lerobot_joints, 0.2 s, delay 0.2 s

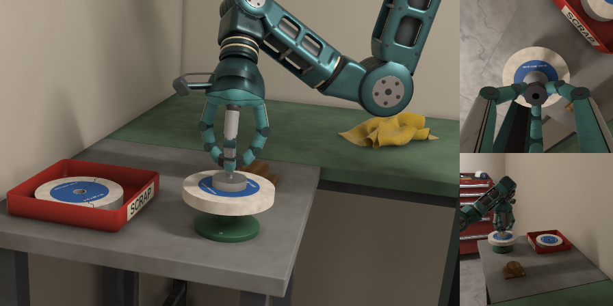R joints -5 4 120 43 -110 118, 381 97 123, 0 0 -100, -5 -100 0, 33, tips 0 -25 152, 22 12 152, -21 12 152. Torso joints 791. Base. Camera 365 1029 434, 2 -95 -31, -100 -4 6
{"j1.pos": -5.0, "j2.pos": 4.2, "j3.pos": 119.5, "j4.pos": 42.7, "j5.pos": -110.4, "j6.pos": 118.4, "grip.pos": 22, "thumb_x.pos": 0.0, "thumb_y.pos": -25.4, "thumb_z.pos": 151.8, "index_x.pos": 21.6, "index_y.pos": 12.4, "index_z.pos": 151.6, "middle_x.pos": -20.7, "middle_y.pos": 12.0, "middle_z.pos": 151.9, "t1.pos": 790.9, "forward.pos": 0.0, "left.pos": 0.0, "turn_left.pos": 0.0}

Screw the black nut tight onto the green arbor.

{"j1.pos": -5.1, "j2.pos": 4.1, "j3.pos": 119.1, "j4.pos": 42.8, "j5.pos": -110.4, "j6.pos": 117.2, "grip.pos": 12, "thumb_x.pos": 0.0, "thumb_y.pos": -0.4, "thumb_z.pos": 138.8, "index_x.pos": -7.4, "index_y.pos": -5.5, "index_z.pos": 132.6, "middle_x.pos": 8.2, "middle_y.pos": -7.0, "middle_z.pos": 131.9, "t1.pos": 790.9, "forward.pos": 0.1, "left.pos": 0.0, "turn_left.pos": 0.0}
